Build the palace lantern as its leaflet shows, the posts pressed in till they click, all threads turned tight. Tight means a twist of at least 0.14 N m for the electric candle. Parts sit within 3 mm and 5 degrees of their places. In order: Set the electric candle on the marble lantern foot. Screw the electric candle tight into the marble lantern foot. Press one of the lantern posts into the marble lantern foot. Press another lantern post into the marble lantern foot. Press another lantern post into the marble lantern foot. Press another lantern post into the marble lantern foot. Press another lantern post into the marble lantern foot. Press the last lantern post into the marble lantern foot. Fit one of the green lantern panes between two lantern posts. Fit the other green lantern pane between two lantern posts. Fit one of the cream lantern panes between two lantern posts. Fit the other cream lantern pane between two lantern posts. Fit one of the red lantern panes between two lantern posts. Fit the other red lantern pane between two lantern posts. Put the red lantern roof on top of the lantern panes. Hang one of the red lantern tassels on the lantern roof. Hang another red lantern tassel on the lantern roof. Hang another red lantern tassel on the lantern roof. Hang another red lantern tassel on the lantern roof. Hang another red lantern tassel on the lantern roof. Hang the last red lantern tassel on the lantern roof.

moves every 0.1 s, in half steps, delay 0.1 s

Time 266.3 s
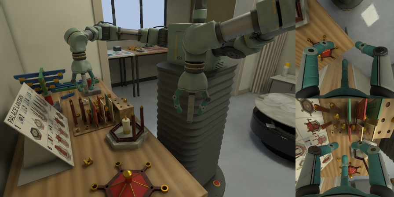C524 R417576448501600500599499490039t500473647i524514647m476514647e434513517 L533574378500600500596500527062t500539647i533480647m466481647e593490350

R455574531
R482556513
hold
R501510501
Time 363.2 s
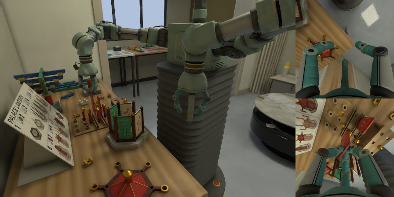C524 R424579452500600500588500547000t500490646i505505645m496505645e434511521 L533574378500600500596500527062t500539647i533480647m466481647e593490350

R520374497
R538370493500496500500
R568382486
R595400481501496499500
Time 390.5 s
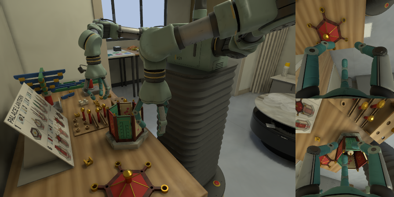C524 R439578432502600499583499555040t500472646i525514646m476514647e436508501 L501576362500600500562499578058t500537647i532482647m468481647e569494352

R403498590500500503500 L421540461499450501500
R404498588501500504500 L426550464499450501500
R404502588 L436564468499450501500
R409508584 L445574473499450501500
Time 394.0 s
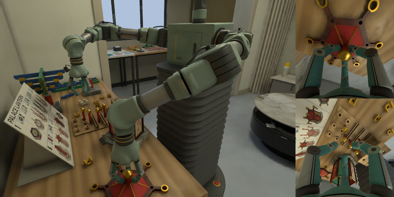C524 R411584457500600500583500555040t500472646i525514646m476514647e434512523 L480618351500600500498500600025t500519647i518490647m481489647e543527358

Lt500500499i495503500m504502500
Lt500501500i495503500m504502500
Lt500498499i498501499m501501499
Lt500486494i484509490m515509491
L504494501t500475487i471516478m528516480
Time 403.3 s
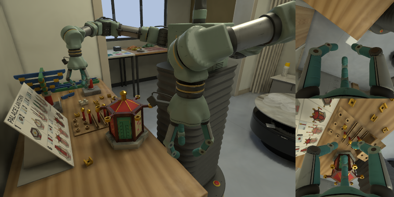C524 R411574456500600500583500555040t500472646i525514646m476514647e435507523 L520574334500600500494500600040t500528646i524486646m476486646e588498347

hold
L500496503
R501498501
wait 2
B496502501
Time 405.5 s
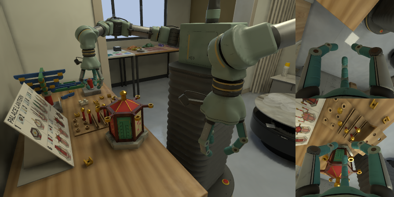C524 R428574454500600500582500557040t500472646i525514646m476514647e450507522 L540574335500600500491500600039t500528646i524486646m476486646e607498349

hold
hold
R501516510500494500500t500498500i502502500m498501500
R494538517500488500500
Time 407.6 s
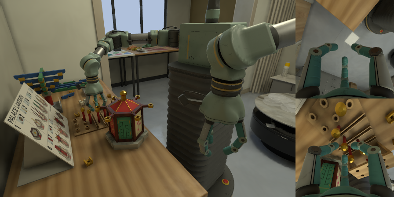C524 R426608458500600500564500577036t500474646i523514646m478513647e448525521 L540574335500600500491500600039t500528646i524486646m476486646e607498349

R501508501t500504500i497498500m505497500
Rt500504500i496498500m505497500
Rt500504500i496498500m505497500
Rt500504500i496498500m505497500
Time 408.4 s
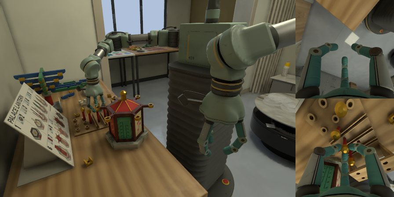C524 R426609458500600500564500577019t500482647i517510647m487508647e448526521 L540574335500600500491500600039t500528646i524486646m476486646e607498349

R507400502500502500500t500522487i472484480m528484478
R513382499t500529480i464480470m535480468
R521372496m534480470
R531368492t500527482i466480471m533481470
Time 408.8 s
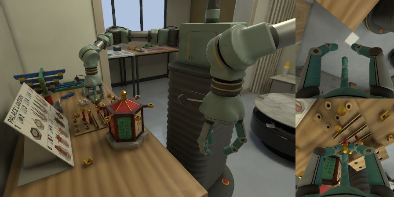C524 R427594458500600500565501576014t500485645i515509646m490507645e448519523 L540574335500600500491500600039t500528646i524486646m476486646e607498349

R543372492m533480470
R558380488i466479471
R574390484
R591410479
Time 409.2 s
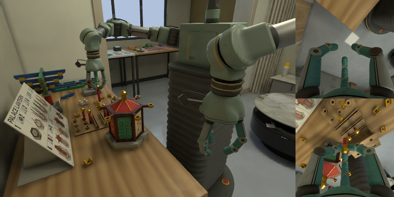C524 R433575456500600499565501576014t500485645i515509645m490507645e450508525 L540574335500600500491500600039t500528646i524486646m476486646e607498349

R604432475
R598460478e506472475
R581484480e503484475
R551498490
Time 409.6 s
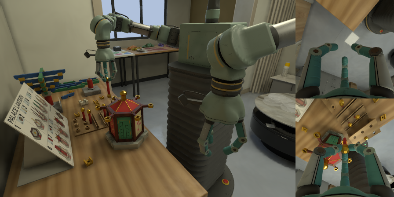C524 R448564452499600500565501576014t500485645i515509645m490507645e451501523 L540574335500600500491500600039t500528646i524486646m476486646e607498349

hold
hold
hold
R503498503
hold
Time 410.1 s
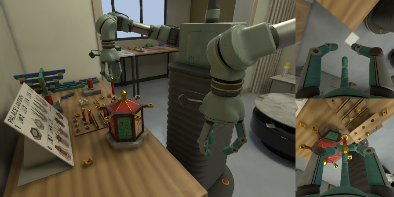C524 R453565451500600500565500576014t500485645i515509645m490507645e451500522 L540574335500600500491500600039t500528646i524486646m476486646e607498349

R504500501501500501500
R504506499504500504500
R506508497506500506500
R506508497504500507500
R507510499503500506500
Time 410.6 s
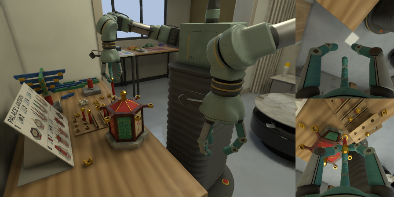C524 R453566451498600501565500576014t500485645i515509645m490507645e451500520 L540574335500600500491500600039t500528646i524486646m476486646e607498349

R506516500
R504522501
R503528503
R500538503
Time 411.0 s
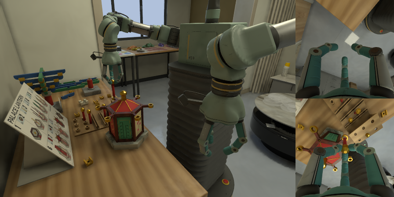C524 R454568450496600503565501576014t500485645i515509645m490507645e451500519 L540574335500600500491500600039t500528646i524486646m476486646e607498349

R500552503
R500566503
R501572501
R503568503
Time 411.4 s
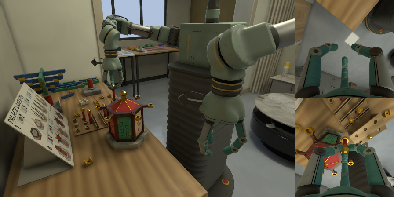C524 R454576450496600503565501576014t500485645i515509645m490507645e450505518 L540574335500600500491500600039t500528646i524486646m476486646e607498349

R503552503
R503534503
Ri466478470m533481471
hold
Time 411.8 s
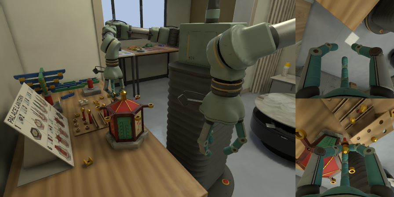C524 R454585450496600503565500576014t500485645i515509645m490507645e449510517 L540574335500600500491500600039t500528646i524486646m476486646e607498349

R501500501
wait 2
R501496501t500514493i481488488m518489488
Rt500499500i499500500m501500500
R501494501t500499500i501501500m499501500
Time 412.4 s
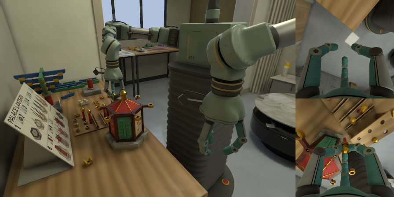C524 R454586450496600503565501576015t500484645i515509646m489507646e449511517 L540574335500600500491500600039t500528646i524486646m476486646e607498349

R501494501t500498500i502501500m498501500
R501490501t500497499i502501499m497502499
R500484503t500492500i507503500m490506500
R497466506500494500500t500488500i510505500m487507500
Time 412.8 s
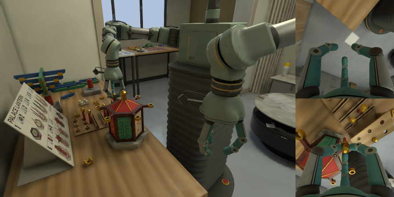C524 R454585450496600503565501576022t500481645i518511646m486509646e449511517 L540574335500600500491500600039t500528646i524486646m476486646e607498349

R493452510501484499500t500491501i507504501m489506501
R477458519500470497500t500495501
R463476530500460497500
R451500539500452497500i501500500
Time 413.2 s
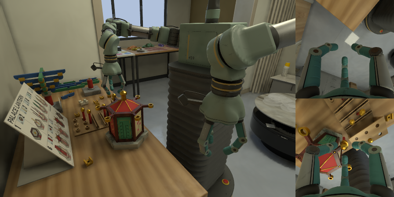C524 R452580452496600503557500582044t500470646i526515646m475515646e450507519 L540574335500600500491500600039t500528646i524486646m476486646e607498349

R448518541500450497500m499500500
R453532537500448497500
R458542535499448496500
R468552528499448496500
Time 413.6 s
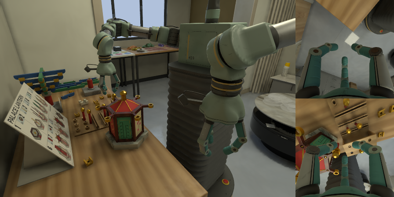C524 R444583457498600502533499594045t500470646i526515646m474515646e450508525 L540574335500600500491500600039t500528646i524486646m476486646e607498349

R474558522499448496500
R483564517499448499500
R487566512499448499500
R494568508499454499500
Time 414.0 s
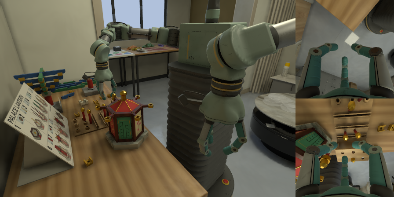C524 R440592461499600501505499600045t500470646i527515646m474515646e449512528 L540574335500600500491500600039t500528646i524486646m476486646e607498349

R497566506499460499500
R500548503499474499500
hold
hold
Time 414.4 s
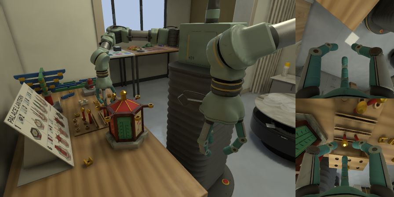C524 R439602461500600500485500599045t500470646i527515646m474515646e449518527 L540574335500600500491500600039t500528646i524486646m476486646e607498349

hold
hold
R501520501t500504500i496498500m504498500
R501542501
R501550501t500504500i496498500m504498500
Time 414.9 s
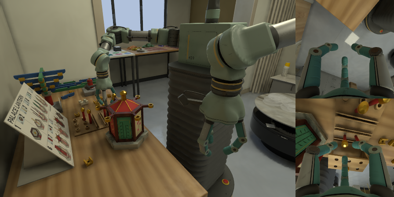C524 R439603461500600500484500599044t500471646i526515646m474515646e449519527 L540574335500600500491500600039t500528646i524486646m476486646e607498349

R501540501t500504500i496498500m504497500
Rt500504500i496498500m504497500
Rt500504500i496498500m504497500
Rt500504500i496498500m504498500
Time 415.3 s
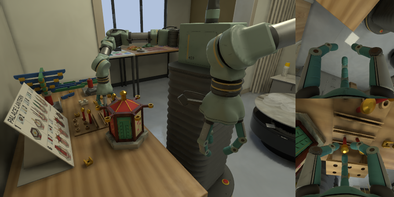C524 R439610461501600500484500599032t500476646i521512646m479512647e448523526 L540574335500600500491500600039t500528646i524486646m476486646e607498349

Rt500504500i496498500m504498500
Rt500504500i496498500m504498500
R501494501t500504500i496497500m504498500
R501474501t500504500i496497500m504498500
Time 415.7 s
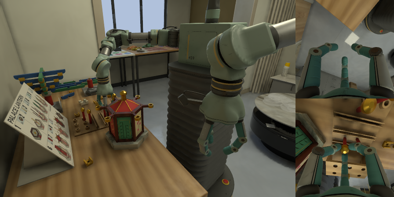C524 R439610461500600500484500599022t500481646i517510647m484509647e448523526 L540574335500600500491500600039t500528646i524486646m476486646e607498349

R501448501t500500501i500499500m502499500
R501412496t500511495i486492492m514492492
R502386490t500522487i472484480m527484480e506434503
R502368482t500530480i464480469m535480469
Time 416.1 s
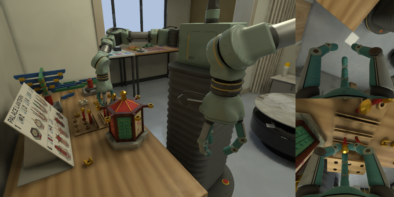C524 R439604461500600500484500599018t500483647i515508647m486508647e449520527 L540574335500600500491500600039t500528646i524486646m476486646e607498349

R502362470500502500500
R504364452t500528481m533480471
R504370435t500527482
R502384415
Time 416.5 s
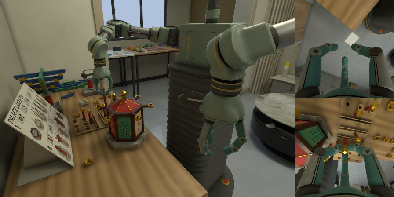C524 R439584457500600500484500599015t500485645i513508646m487508645e450508525 L540574335500600500491500600039t500528646i524486646m476486646e607498350

R503402397
R504424380
R504444371
R504470383501502501500
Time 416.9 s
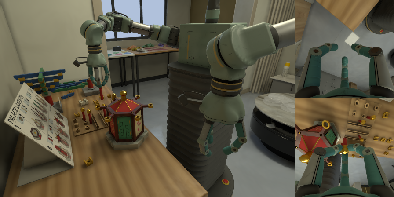C524 R439567442500600500485500599015t500485645i513508646m487508645e452499511 L540574335500600500491500600039t500528646i524486646m476486646e607498350

R503490405
R502500442499502501500
R502502473
hold
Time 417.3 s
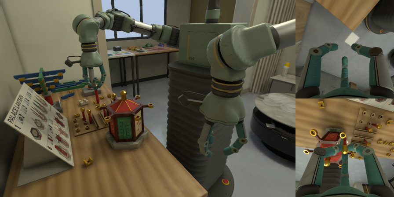C524 R439564425500600501486499599015t500485645i513508646m487508645e456498494 L540574335500600500491500600039t500528646i524486646m476486646e607498350

hold
hold
hold
hold
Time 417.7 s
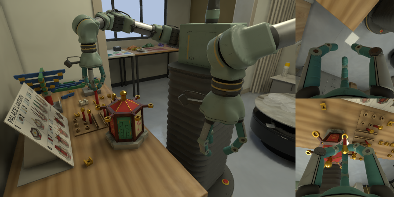C524 R439565424500600500486500599015t500485645i513508646m487508645e456499493 L540574335500600500491500600039t500528646i524486646m476486646e607498350

hold
R499498504
hold
hold
